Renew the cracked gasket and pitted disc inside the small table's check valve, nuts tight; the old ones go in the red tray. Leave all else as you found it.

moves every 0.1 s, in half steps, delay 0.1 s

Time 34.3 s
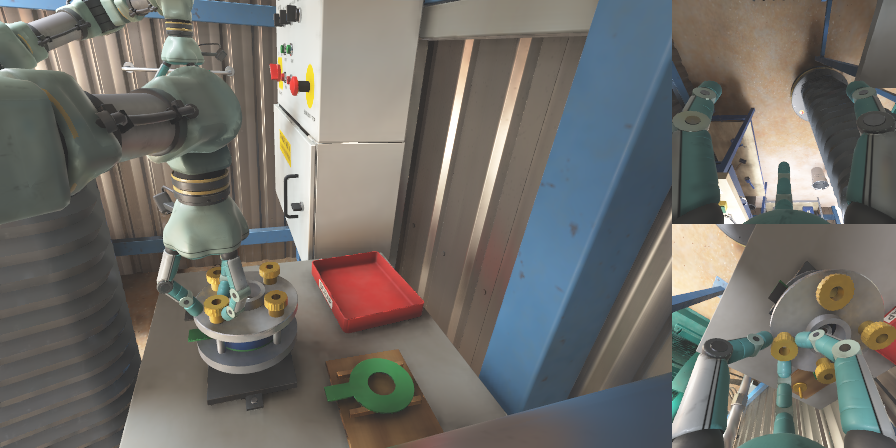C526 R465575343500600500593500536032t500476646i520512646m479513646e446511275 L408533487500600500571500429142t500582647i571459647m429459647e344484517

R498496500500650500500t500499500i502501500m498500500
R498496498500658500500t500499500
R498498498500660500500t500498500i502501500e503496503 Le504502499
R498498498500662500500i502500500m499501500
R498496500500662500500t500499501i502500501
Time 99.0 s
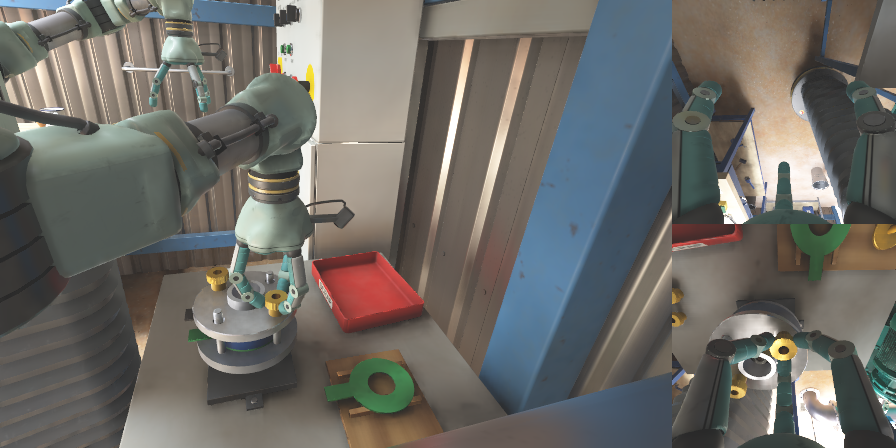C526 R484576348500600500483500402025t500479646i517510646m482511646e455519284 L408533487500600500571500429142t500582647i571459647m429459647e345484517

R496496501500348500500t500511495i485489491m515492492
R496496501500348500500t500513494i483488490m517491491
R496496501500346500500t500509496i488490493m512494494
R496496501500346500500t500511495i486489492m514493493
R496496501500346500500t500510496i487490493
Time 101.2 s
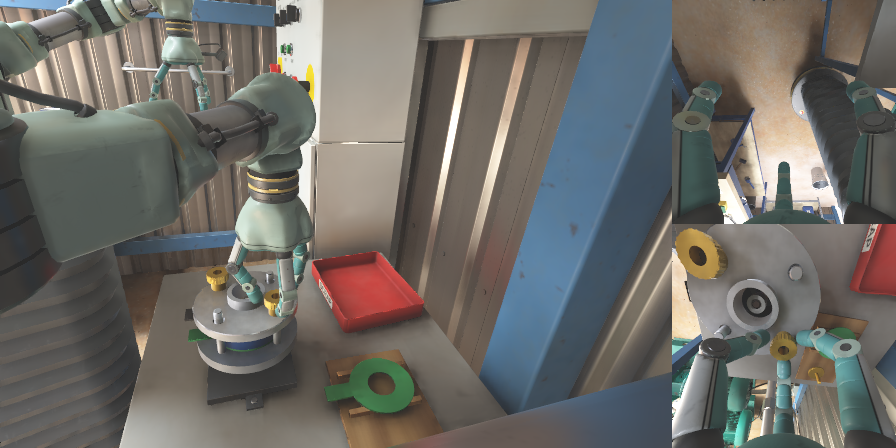C526 R484576348500600500598500481036t500473646i522513647m478513646e455517284 L408533487500600500571500429142t500582647i571459647m429459647e345484517

R498498500500650500500
R498496500500650498500
R496496501500650500500
R496496501500650500500t500499500e502504502
R496498501500650500500
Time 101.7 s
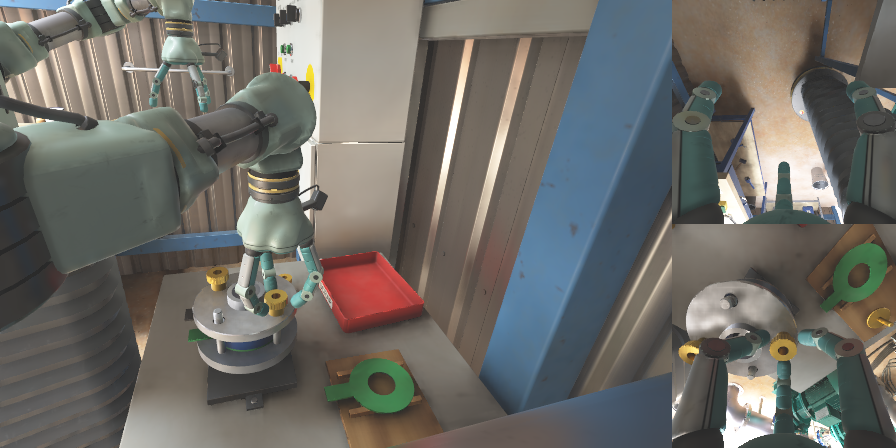C526 R485576348500600500534500406038t500473646i523514647m477513646e455519284 L408533487500600500571500429142t500582647i571459647m429459647e345484517

R498498500500650500500
R498496498500650500500
R498496500500650500500
R498496500498652500500
R496498501498652500500
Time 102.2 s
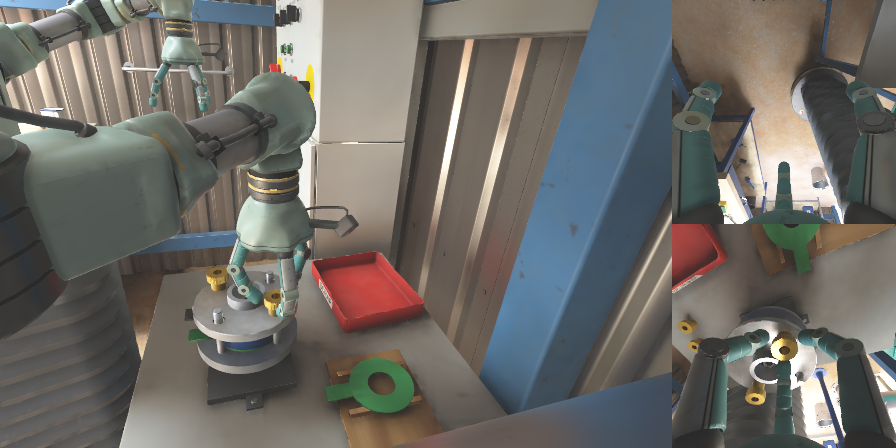C526 R484575348500600500436500423038t500472646i523514647m477513646e455520284 L408533487500600500571500429142t500582647i571459647m429459647e345484517

R496498501500650500500
R496498501500650500500
R498496500500650500500
R498498500500650500500
R498498498498650500500
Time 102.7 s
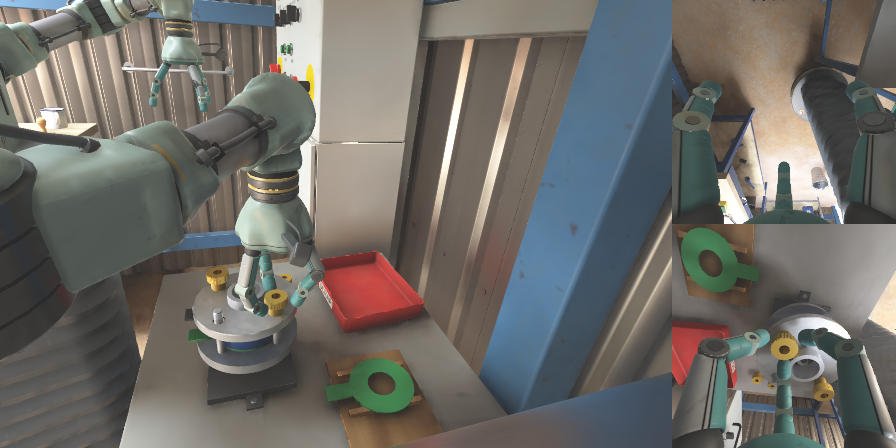C526 R484575348500600500401500516038t500472646i523514647m477513646e455523284 L408533487500600500571500429142t500582647i571459647m429459647e345484517

R498498498498650500500
R496496499500650500500
R496496501500652500500
R496498501500652500500
R498498500500650500500
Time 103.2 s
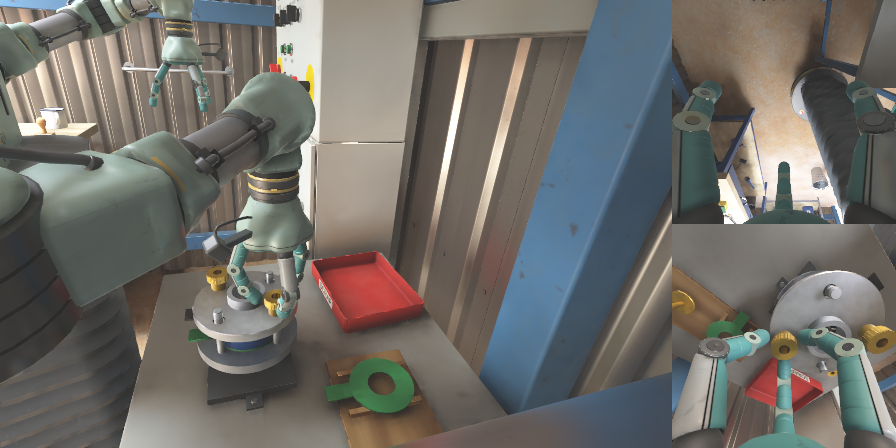C526 R484575348500600500465500593038t500472646i523514647m477513646e454526285 L408533487500600500571500429142t500582647i571459647m429459647e345484517

R498498500500642500500
R498498500500604500500
Rm499500500
R498498498500524500500
hold
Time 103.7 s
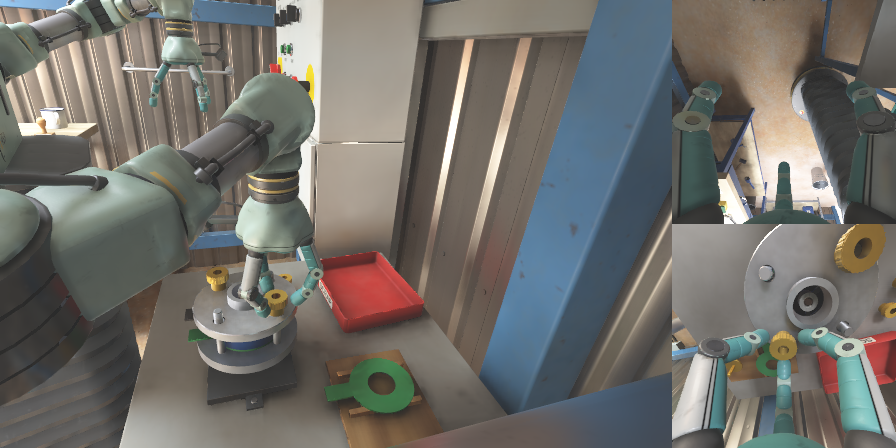C526 R484576348500600500546500589038t500472646i523514647m477513646e454530285 L408533487500600500571500429142t500582647i571459647m429459647e345484517

hold
hold
R496496501500498500500t500504500i496497500m504498500
R496496501500494500500
R496496501500484500500t500504500i495497500
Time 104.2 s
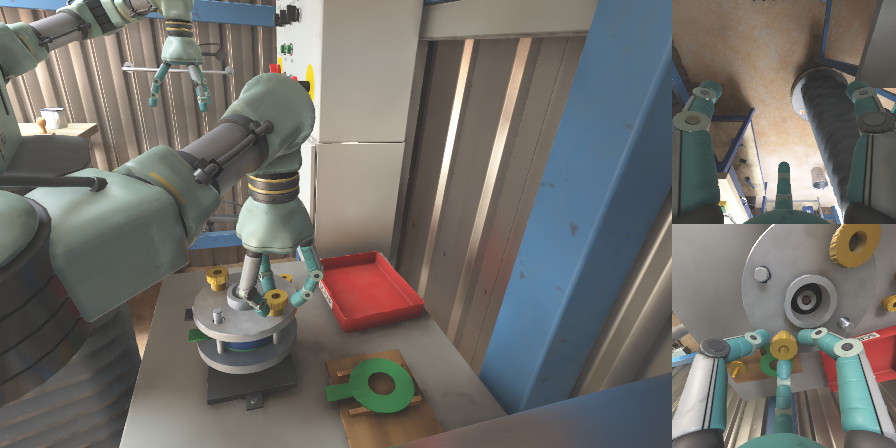C526 R484576348500600500549500587035t500474646i522513647m477513646e454530285 L408533487500600500571500429142t500582647i571459647m429459647e345484517

R496498501500468498500t500504500i495498500m504498500
R498498500500430498500t500504500i496498500m504498500
R498496500500390498500t500499500i500500499
R498496500500360500500t500505498i493495496m506497497
R498496498500346500500t500511495i486491492m512493493
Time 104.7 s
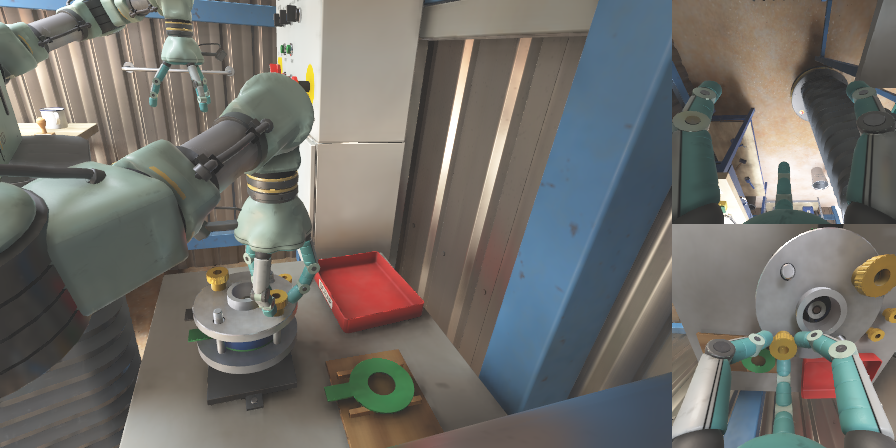C526 R484576348500600500509500600029t500476647i519512647m481510647e454528285 L408533487500600500571500429142t500582647i571459647m429459647e345484517

R498498498500340500500i486490493m513494494
R498496498500338500500t500511496i486490493m513494494
R498496500500338500500t500512495i484488491m514493493
R498496500500338500500t500513494i482488490m516492491
R498496500500338500500t500514494i482487490m517491491
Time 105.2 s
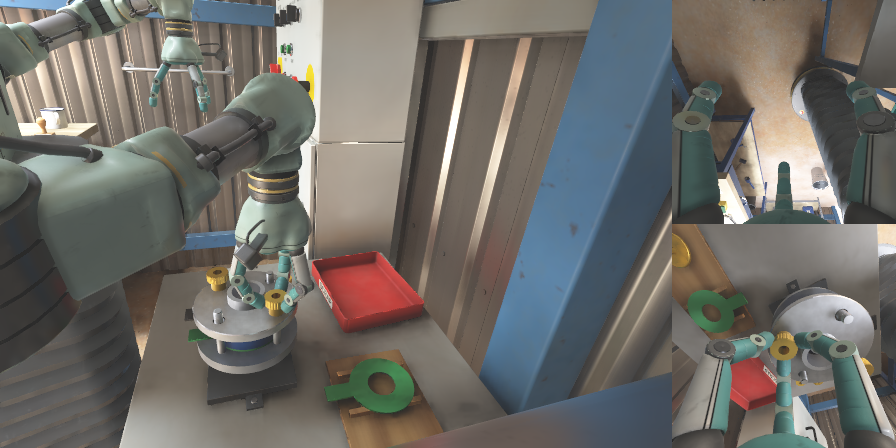C526 R484576348500600500415500553026t500479646i518511646m482510646e455525285 L408533487500600500571500429142t500582647i571459647m429459647e345484517

R498496500500336500500
R498496500502336500500
R498496500502338500500
R498496500502338500500
R498496500500338500500
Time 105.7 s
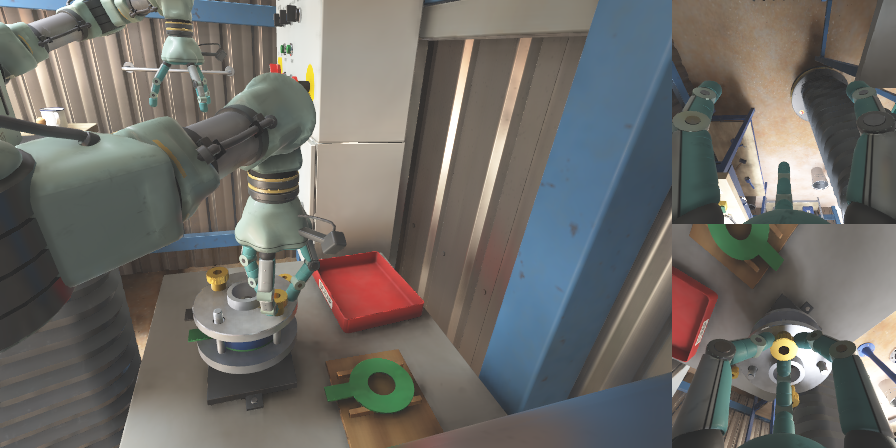C526 R484576348499600500416500446025t500479646i517511646m482510646e455522284 L408533487500600500571500429142t500582647i571459647m429459647e345484517

R498496500500338500500
R498496500500338500500
R498496500502338500500
R498496500502336500500
R498496500502336500500
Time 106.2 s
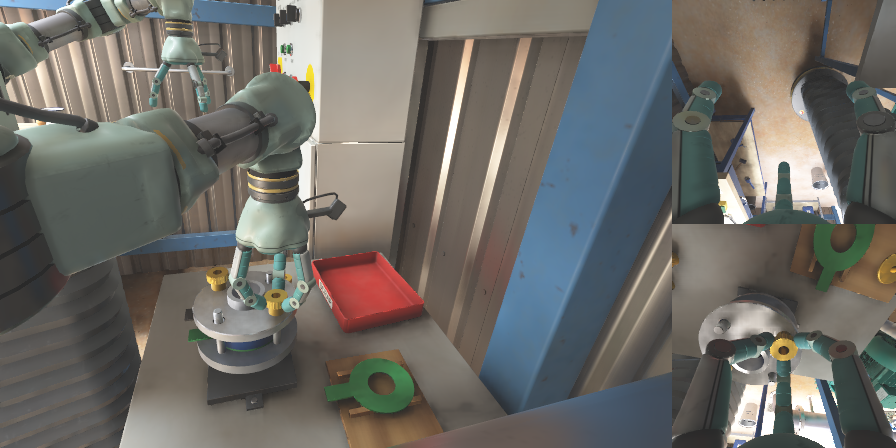C526 R484576348500600500512500401025t500479646i517511646m482510646e455519284 L408533487500600500571500429142t500582647i571459647m429459647e345484517

R498496500500338500500
R498496500500338500500i483486490m518492491
R498496500500338500500
R496496501500338500500
R496496501500346500500
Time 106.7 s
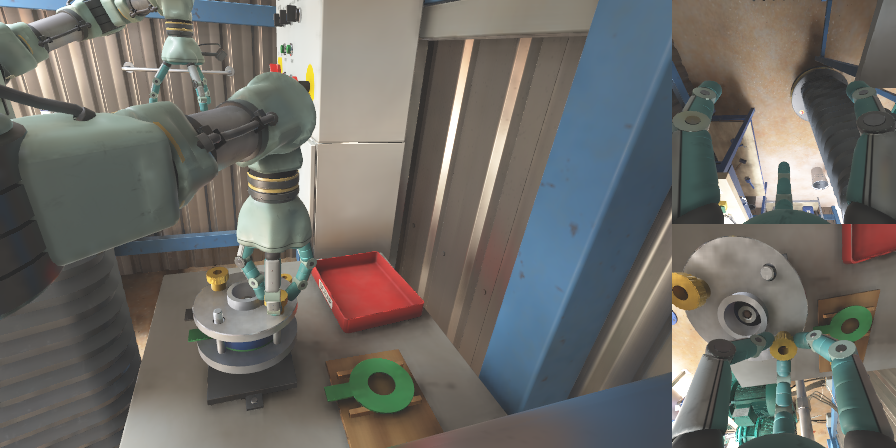C526 R484575348500600500595500468025t500479646i517510646m482510646e455518284 L408533487500600500571500429142t500582647i571459647m429459647e345484517

R496496501500388500500
R496496501500436500500t500512495i485488492m514493493
Rt500509496i488490494m512495495
hold
hold
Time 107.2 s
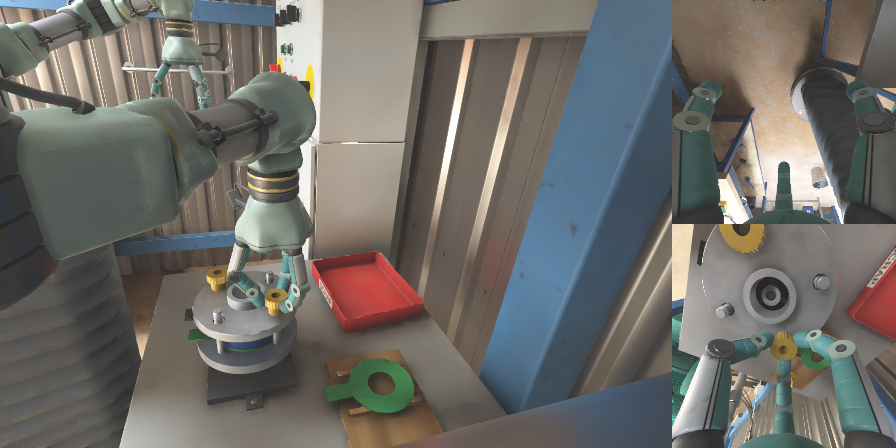C526 R484575348500600500596500527026t500479646i518510647m482510646e455516284 L408533487500600500571500429142t500582647i571459647m429459647e345484517

Ri487490493
Rt500505498i493495497m506497497
Rt500499500i499500500m500499500
R496496501500508500500t500498500i501501500m499501500
R498496500500520500500t500497500i502501500m498501500
R498498500500548500500t500497500i503501500m497502500
R498498500500588500500i503501500
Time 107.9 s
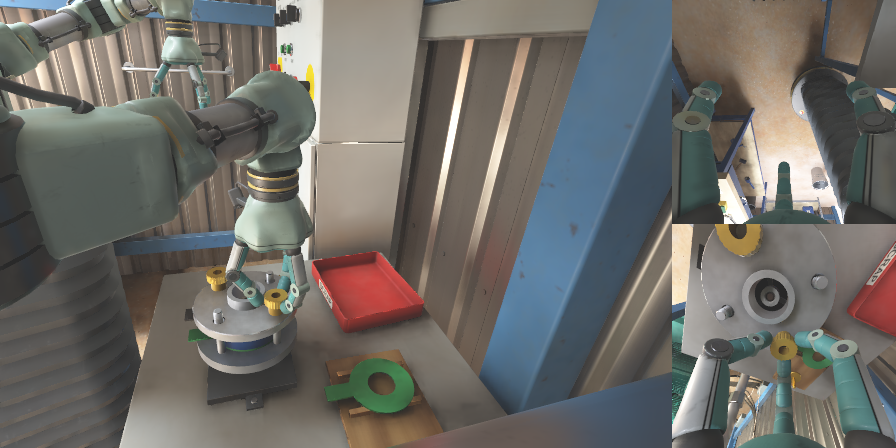C526 R484575348500600500598500522031t500476646i520512647m480512646e455517284 L408533487500600500571500429142t500582647i571459647m429459647e345484517

R498498500500620500500i504502500e506502507
R498498500500638500500t500499500m498501500
R498496500500646500500t500499500
R496496501500648500500t500499500
R496496501500650500500
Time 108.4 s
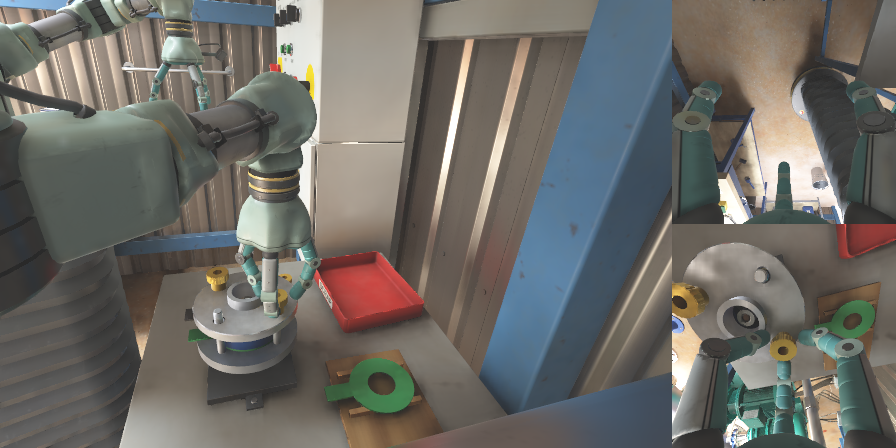C526 R485575348500600500581500442038t500473646i524514647m477514646e455517284 L408533487500600500571500429142t500582647i571459647m429459647e345484517

R496498499500650500500m499500500
R498498498500650500500
R498498498498650500500
R498496500498650500500
R496496501500650500500
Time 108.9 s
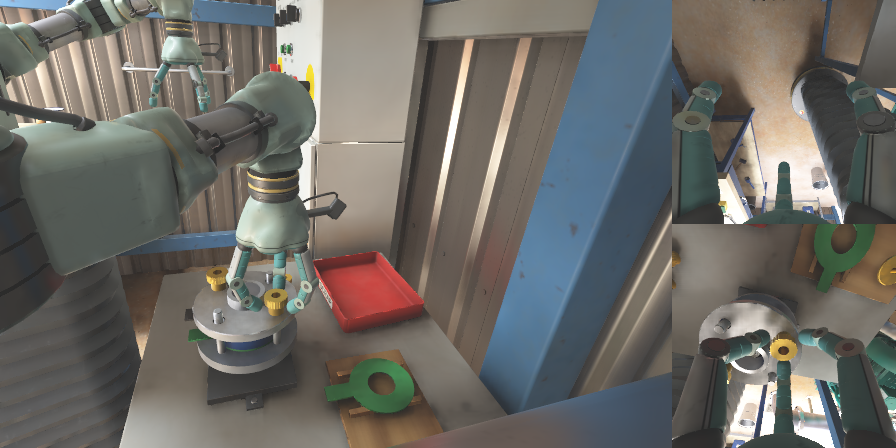C526 R484575348500600500491500400039t500473646i524514647m476514646e455519284 L408533487500600500571500429142t500582647i571459647m429459647e345484517

R496498501500650498500
R496498501500650498500
R498498500500650500500
R498496500500650500500
R498496500500650500500
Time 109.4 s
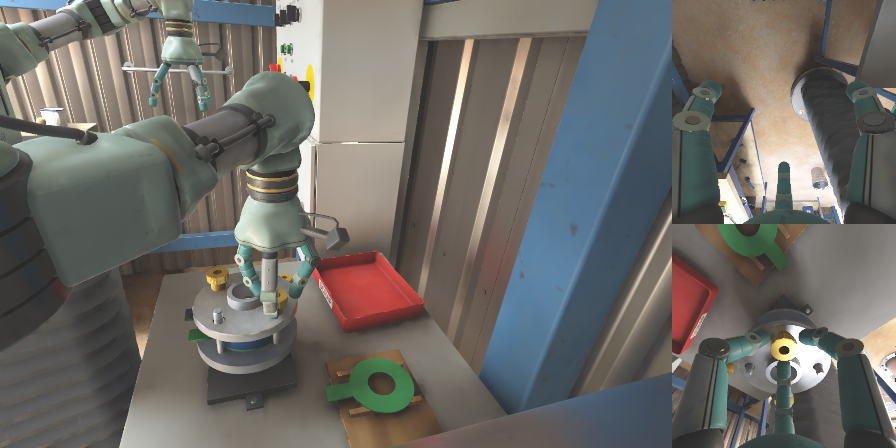C526 R484575348500600500410500457039t500473646i524514647m476514646e455522284 L408533487500600500571500429142t500582647i571459647m429459647e345484517

R498496500500650500500
R496498501500648500500
R496498501500648500500e503510505
R498498500500650500500
R498496500500650500500
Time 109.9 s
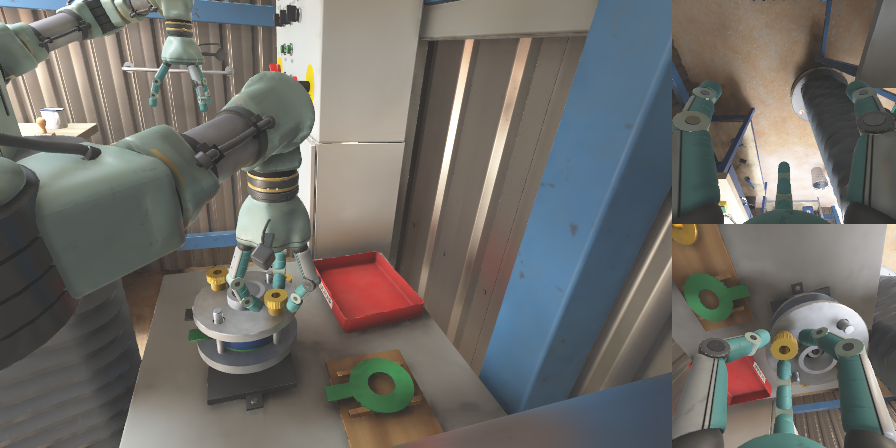C526 R484575348500600500417500556039t500473646i524514647m476514646e455524284 L408533487500600500571500429142t500582647i571459647m429459647e345484517

R498496498500650500500
R498498498500650500500
R498498500500650500500
R496498501500650500500
R496498501500624500500
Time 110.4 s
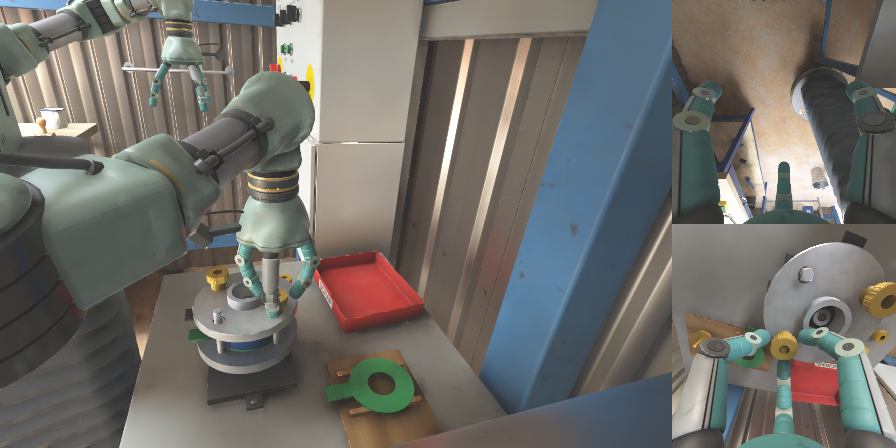C526 R485575348500600500506500600039t500473646i524514647m476514646e455527285 L408533487500600500571500429142t500582647i571459647m429459647e345484517

R496498501500580500500
hold
R498496500500514500500
hold
hold
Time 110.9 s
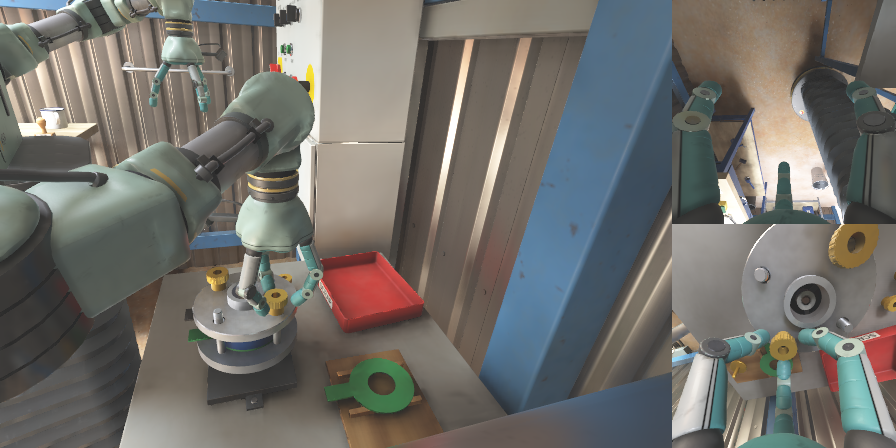C526 R484575348500600500550500587039t500473646i524514647m476514646e455529285 L408533487500600500571500429142t500582647i571459647m429459647e345484516

R498496498500498500500t500504500i496497499m503498500
R496498499500494500500i495497499m504498500
R496498499500484500500t500504500i495497500m504498500
R496498501500468500500t500504500i496498500m504498500
R498496500500430500500t500504500i496498500m504498500
